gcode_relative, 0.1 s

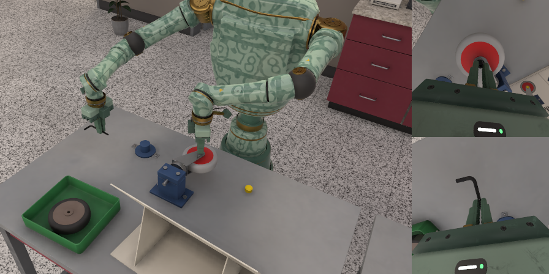R 508 -426 79, 0 -1 -100, -99 12 0, 6. L 471 -26 130, 1 0 -100, 86 52 1, 10. Base. Camera 1335 371 966, -71 -31 -64, -44 89 6

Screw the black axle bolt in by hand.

T1 G91 G1 X-6.4 Y8.1 Z17.6 A0.2 B-0.3 C5.3 S0.0
T2 G91 G1 X0.0 Y0.0 Z0.0 A0.0 B-0.1 C-11.6 S0.4
